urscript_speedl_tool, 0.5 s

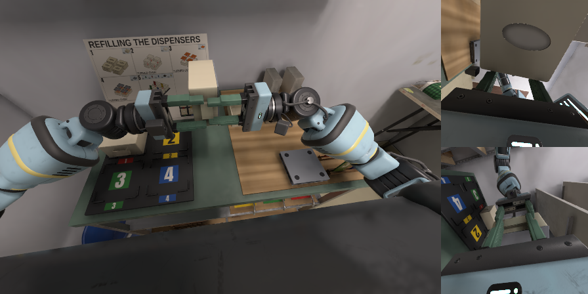R -17 237 266, -99 0 -11, 0 -100 -1, 47. L -48 237 262, 99 0 12, 0 -100 0, 65. Base. Head -8 55. Camera 1303, 0 82 57, 100 0 0

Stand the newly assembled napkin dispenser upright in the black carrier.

speedl(in_tool([0.000, 0.000, 0.000, 0.00, 0.00, 0.00]), a=5) # right
rq_move(184) # right
speedl(in_tool([0.000, 0.000, 0.000, 0.00, 0.00, 0.00]), a=5) # left
rq_move(186) # left
set_base([0.000, 0.000, 0.000])
set_head([0.00, 0.00])
